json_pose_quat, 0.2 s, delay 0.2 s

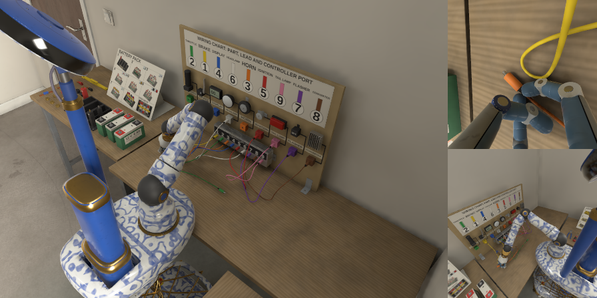R 433 394 10, 21 43 -88, -39 -79 -48, 15, tips 0 29 102, 10 2 135, -8 0 133. Base. Camera -415 -755 1236, 56 50 -66, 67 -74 1
{"arm": {"position": [0.433, 0.394, 0.010], "rotation": [0.241, -0.943, 0.222, -0.054], "gripper": 0.015, "thumb": [0.000, 0.029, 0.102], "index": [0.010, 0.002, 0.135], "middle": [-0.008, 0.000, 0.133]}, "base": [0.000, 0.000, 0.000]}

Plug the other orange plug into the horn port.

{"arm": {"position": [0.431, 0.391, 0.009], "gripper": 0.000, "thumb": [0.000, 0.028, 0.102], "index": [-0.002, -0.001, 0.127], "middle": [0.003, 0.001, 0.127]}}
